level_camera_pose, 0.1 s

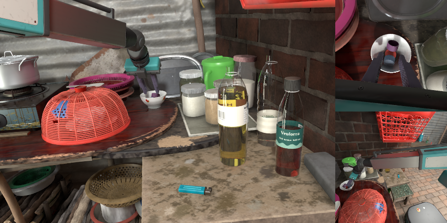R -95 306 1159, 10 82 56, 98 0 -18, 40. Camera 1067, -3 33 94, 100 9 0
R476576540510582556598500482040

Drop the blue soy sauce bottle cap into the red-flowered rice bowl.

R476568537510582556598500482080
